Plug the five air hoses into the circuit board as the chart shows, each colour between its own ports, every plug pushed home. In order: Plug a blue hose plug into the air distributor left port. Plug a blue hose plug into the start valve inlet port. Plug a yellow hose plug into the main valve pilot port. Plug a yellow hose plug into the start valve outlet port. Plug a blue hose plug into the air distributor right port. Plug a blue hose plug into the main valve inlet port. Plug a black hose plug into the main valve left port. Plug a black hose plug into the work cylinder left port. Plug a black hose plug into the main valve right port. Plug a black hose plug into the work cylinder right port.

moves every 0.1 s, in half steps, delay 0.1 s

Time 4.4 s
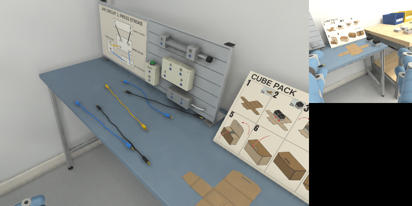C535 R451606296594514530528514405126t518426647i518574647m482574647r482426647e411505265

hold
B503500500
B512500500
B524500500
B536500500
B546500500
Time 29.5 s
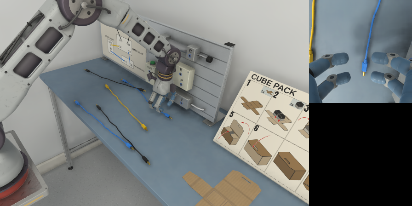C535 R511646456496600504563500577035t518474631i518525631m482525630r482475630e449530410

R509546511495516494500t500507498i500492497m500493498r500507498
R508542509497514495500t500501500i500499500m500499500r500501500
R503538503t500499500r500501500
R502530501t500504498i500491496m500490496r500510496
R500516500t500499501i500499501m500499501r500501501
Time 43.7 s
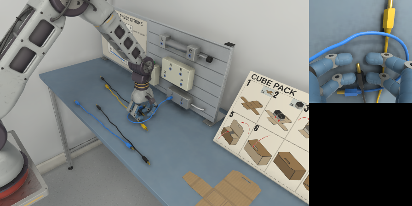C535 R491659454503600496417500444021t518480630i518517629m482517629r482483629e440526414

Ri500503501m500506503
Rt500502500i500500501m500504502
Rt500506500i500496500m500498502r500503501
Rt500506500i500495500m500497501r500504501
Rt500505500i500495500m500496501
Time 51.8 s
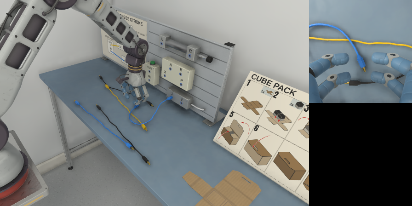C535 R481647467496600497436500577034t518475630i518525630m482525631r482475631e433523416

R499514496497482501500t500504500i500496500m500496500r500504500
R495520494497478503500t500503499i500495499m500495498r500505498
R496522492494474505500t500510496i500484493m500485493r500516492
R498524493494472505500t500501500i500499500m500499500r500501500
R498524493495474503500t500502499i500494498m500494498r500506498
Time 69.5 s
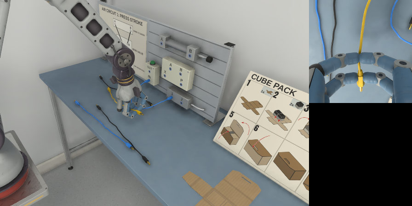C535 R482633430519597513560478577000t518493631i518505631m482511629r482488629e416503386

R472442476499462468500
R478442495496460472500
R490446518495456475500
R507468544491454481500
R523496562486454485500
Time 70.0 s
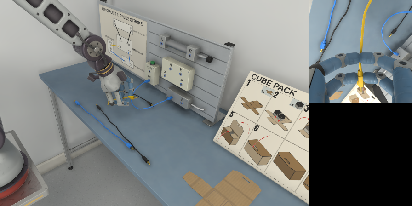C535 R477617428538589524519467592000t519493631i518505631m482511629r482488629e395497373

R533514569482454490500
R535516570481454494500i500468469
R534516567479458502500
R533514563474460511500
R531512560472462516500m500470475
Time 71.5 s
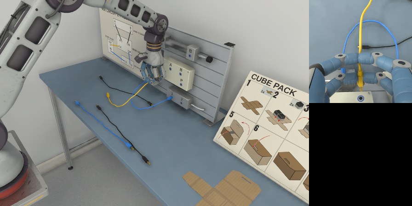C535 R500624472498600498435500576000t518493632i518503630m482511629r482488629e437524414

Rm500469474
hold
hold
R505502504
R510502507
R513504511501500498500
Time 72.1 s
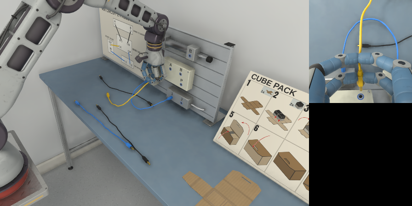C535 R501624473498600498435500576000t518493632i518503630m482511629r482488629e437524414

R515502511
R513500511
R510500507
R507500504
R505500504
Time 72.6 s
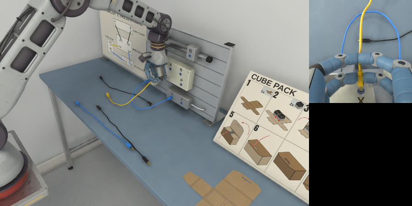C535 R505625475499600498435500576000t518493632i518503630m482511629r482488629e440527416

R505500506
R505500506
R503500503
hold
hold
R506500506
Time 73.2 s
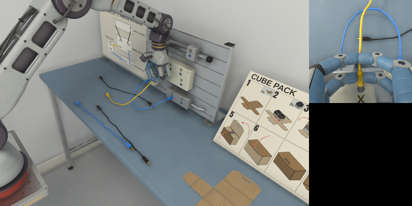C535 R506625476499600498435500576000t518493632i518503630m482510629r482488629e441528417

R513500512503500499500
R517500514503500497500
R515500513504500495500
R515498513506500494500
R515498513
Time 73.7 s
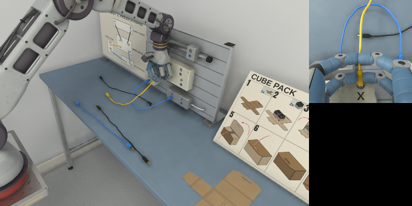C535 R507625478500600500435500576000t518493632i518503630m482510629r482488629e441529418

R510500509
hold
R506498506
R501498503
hold
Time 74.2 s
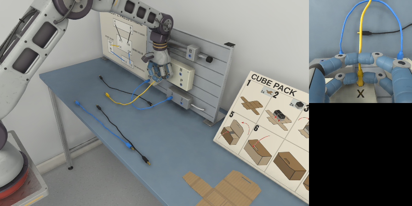C535 R508625478502600502435500576000t518493632i518503630m482510630r482488629e441529417

hold
R502500501i500469471
R500498500t501515486i500479481m500478483r500523483
Rt501497496i500502496m500497496r500504496
Rt500485500i500520501m500513501r500489501
Rt499482499i500524502m500516501r500486501
R498496499501498498500m500517502r500484502
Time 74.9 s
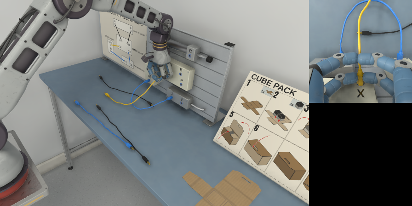C535 R508625478502600502435500576001t519489629i518506627m482512629r482487629e441528417

R495476494501496498500t500494500i500510501m500508501r500492501
R489456488504492495500i500502500m500502500r500498500
R469458471511482485500m500499500
R449472457520474475500
R440486458525470468500m500499500
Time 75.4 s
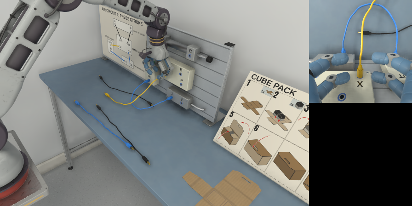C535 R505618475508599506430501571035t518475631i518525631m482526631r482474630e434520411

R439500468524470464500
R434506475522468463500
R431508478518464464500
R425512485505458470500
R419518491494454479500
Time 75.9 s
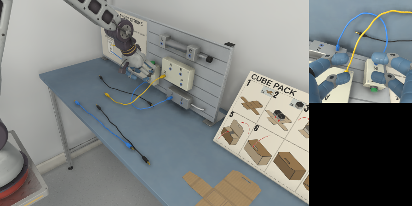C535 R488617468533588533413515548034t518475631i518525631m482525631r482474630e413504394

R419526504485452487500
R425534518480452492500
R434540532476452497500
R444542539472456504500
R453540542466460508500
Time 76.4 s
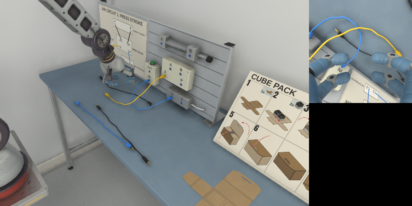C535 R469623469529588536404529507034t518475631i518525631m482525631r482474630e407503394

R460538542460464513500
R462540541460466515500
R462542542462468515500
R462544542467472513500
R465548539474476511500
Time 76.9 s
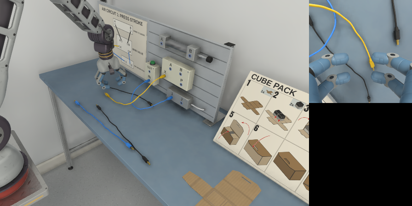C535 R455636481508599509408511462034t518475631i518525631m482525631r482474630e413512413

R475546528484482505500
R487540515493488502500
R496522507
hold
hold
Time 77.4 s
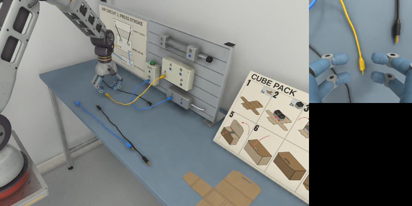C535 R449646487503600495415500448034t518475631i518525631m482525631r482474630e415520426

hold
R501520496500494500500t500502500i500498500m500498500r500502500
R502540494500488500500t500504500i500496500m500496500r500505500
R503546497500486500500t500506497i500491496m500491496r500509496
R503540499500488500500t500500499i500499500m500499500r500501500
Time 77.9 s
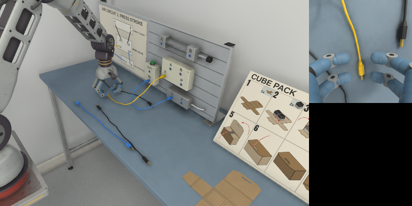C535 R450652486503600496418500443029t518477631i518523631m482523631r482477630e416522427

R503534499t500499500i500499500m500499500r500501500
R501526498t500505498i500490496m500490496r500510496
R500514500t500500501i500501501m500500501r500500501
Rt500500501
Ri500506503m500506503
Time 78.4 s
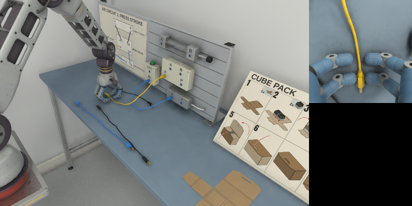C535 R450659486503600496420500440020t518480629i518516629m482516628r482484628e418526431

Rm500504502
Rt500502500i500498500m500500501r500501501
Rt500506500i500495500m500496501r500504501
Rt500506500
Rt500505500i500495500m500496501r500505500
Rt500503500i500495500m500495500r500505500
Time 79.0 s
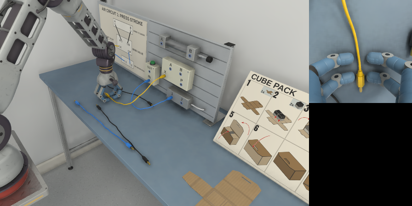C535 R450658486503600496420500440017t518484631i518517631m482517630r482483631e418526431

Rt500503500i500495500r500505500
Rt500503500i500495500m500495500r500505500
Rt500503500i500495500m500501500r500499500
Rt500503500i500495500m500501500r500499500
Rt500504500i500495500
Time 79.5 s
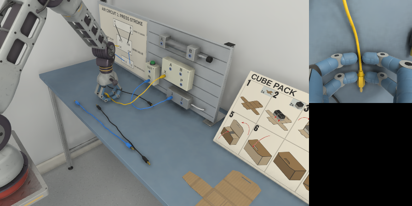C535 R450658486503600496420500440006t518488631i518510631m482513631r482487631e418525431

Rt500504500i500495500
Rt500504500i500495500
Rt500505499i500494499
Rt500503499i500498499
Rt500509493i500485490m500487494r500514493
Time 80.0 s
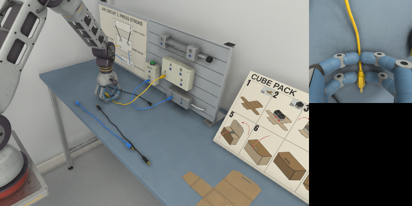C535 R450658486503600496420500440000t518491632i518507632m482514630r482486631e418526431

Rt500517486i500474478m500475483r500526482
Rt500523479i500467467m500468474r500532473
Rt500522481i500468470m500471476r500530476
Ri500469471m500472478r500529478
Ri500468470m500471478r500529477
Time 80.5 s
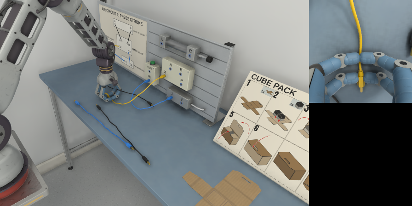C535 R450658486503600496420500440000t518492631i518506631m482512628r482489629e418526431

Rt500522480m500471477r500530476
R500498500t500523480i500467469m500470476
R500478500i500467468r500530475
R500450500
R500424500
R499410497
R499404497504508499500
